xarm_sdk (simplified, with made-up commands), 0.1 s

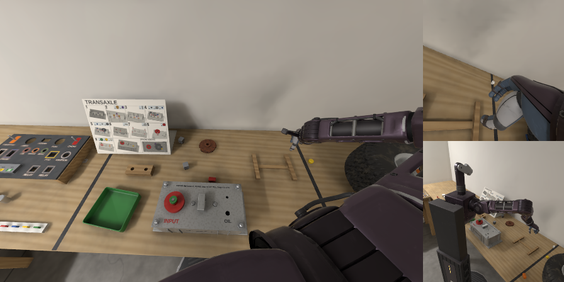R 365 -504 175, -1 0 -100, 62 -78 -1, 36, tips 13 15 104, 20 64 106, 5 64 105, -9 33 56, -18 33 50. Base. Head -20 50. Camera 122 -31 669, 60 -22 -77, -34 -94 0
arm.set_servo_cartesian([365.3, -504.3, 174.6, -179.6, 0.2, 38.5])
arm.set_gripper_position(385)
arm.move_thumb(12.9, 14.8, 104.2)
arm.move_index(20.4, 63.9, 105.6)
arm.move_middle(5.3, 63.9, 105.3)
arm.move_ring(-8.7, 33.4, 55.6)
arm.move_little(-18.3, 32.9, 49.7)
base.move(0.0, 0.0, 0.0)
head.move(-20.0, 50.0)

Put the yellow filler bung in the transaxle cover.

arm.set_servo_cartesian([365.9, -504.2, 174.4, -179.5, 0.3, 38.5])
arm.set_gripper_position(386)
arm.move_thumb(12.6, 15.1, 104.2)
arm.move_index(20.4, 64.0, 105.5)
arm.move_middle(5.3, 64.0, 105.2)
arm.move_ring(-8.7, 33.4, 55.5)
arm.move_little(-18.1, 32.9, 49.8)
base.move(-11.3, -42.1, 0.0)
